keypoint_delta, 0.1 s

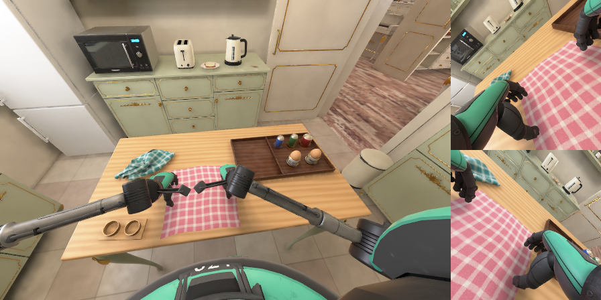R 6 518 289, 0 100 -1, -19 1 98, 69, tips 15 5 125, 21 89 126, 4 89 125, -13 90 122, -28 92 108. L -194 522 262, 1 100 0, 8 0 -100, 70, tips 15 -4 124, 21 -89 125, 4 -90 125, -12 -90 122, -27 -90 109. Base. Head -8 46. Camera 565, 0 74 68, 100 0 0

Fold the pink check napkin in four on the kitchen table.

R500507500500500496499500504t500499500i500500500m500501500r500500500l500500500 L500500500500500495499500504t500500500i500500500m500500500r500500500l500498500 B500500500
